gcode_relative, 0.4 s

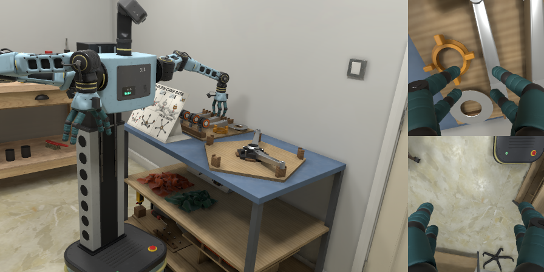R 322 -400 1045, 0 0 -100, 0 100 0, 112, tips 19 -66 131, 19 66 131, -19 66 131, -19 -66 131. L 96 738 873, 0 -1 -100, -84 55 -1, 42, tips 19 29 131, 19 -29 131, -19 -29 131, -19 29 131. Base. Camera 1182 -1048 1398, -53 79 -31, 82 57 7

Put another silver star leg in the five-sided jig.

T2 G91 G1 X-16.6 Y12.3 Z-10.7 A0.5 B-0.4 C9.0 S42.1
